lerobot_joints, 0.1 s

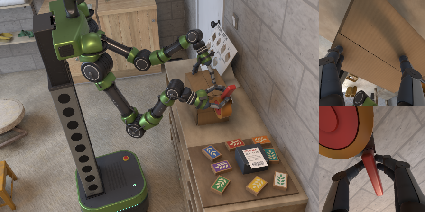R joints 37 20 128 2 -84 -54, 604 -519 321, 100 -8 0, 5 71 70, 17, tips 0 -19 145, 12 13 145, -12 17 146. L joints -31 56 69 22 -91 151, 651 -178 208, 0 0 -100, 38 -93 0, 126, tips 0 75 145, 12 -73 147, -12 -74 146. Torso joints 541. Base. Camera 25 -1567 1193, 19 77 -61, 95 -30 -8
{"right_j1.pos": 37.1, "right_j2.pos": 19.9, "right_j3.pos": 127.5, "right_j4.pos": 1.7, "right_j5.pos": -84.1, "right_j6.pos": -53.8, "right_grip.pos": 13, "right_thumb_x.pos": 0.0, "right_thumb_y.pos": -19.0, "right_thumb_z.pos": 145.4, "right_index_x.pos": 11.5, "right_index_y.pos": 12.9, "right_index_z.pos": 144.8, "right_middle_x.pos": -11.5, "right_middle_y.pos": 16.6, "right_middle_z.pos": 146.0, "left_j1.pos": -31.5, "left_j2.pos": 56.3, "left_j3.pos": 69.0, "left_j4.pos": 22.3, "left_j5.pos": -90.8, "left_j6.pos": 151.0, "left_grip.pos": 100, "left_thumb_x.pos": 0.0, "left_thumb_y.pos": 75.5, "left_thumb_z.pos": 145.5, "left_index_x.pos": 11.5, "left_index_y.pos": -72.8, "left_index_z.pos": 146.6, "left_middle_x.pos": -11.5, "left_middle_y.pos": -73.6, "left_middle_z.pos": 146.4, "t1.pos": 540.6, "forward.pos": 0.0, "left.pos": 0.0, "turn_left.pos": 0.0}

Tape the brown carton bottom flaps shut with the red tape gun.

{"right_j1.pos": 30.2, "right_j2.pos": 21.2, "right_j3.pos": 132.5, "right_j4.pos": -10.2, "right_j5.pos": -82.1, "right_j6.pos": -62.7, "right_grip.pos": 2, "right_thumb_x.pos": 0.0, "right_thumb_y.pos": 3.0, "right_thumb_z.pos": 135.4, "right_index_x.pos": 11.5, "right_index_y.pos": 2.3, "right_index_z.pos": 140.4, "right_middle_x.pos": -11.5, "right_middle_y.pos": -0.7, "right_middle_z.pos": 139.1, "left_j1.pos": -31.6, "left_j2.pos": 55.9, "left_j3.pos": 68.8, "left_j4.pos": 22.5, "left_j5.pos": -90.4, "left_j6.pos": 151.0, "left_grip.pos": 92, "left_thumb_x.pos": 0.0, "left_thumb_y.pos": 74.2, "left_thumb_z.pos": 145.2, "left_index_x.pos": 11.5, "left_index_y.pos": -67.5, "left_index_z.pos": 149.2, "left_middle_x.pos": -11.5, "left_middle_y.pos": -70.6, "left_middle_z.pos": 148.1, "t1.pos": 540.4, "forward.pos": 0.0, "left.pos": -0.1, "turn_left.pos": 0.0}
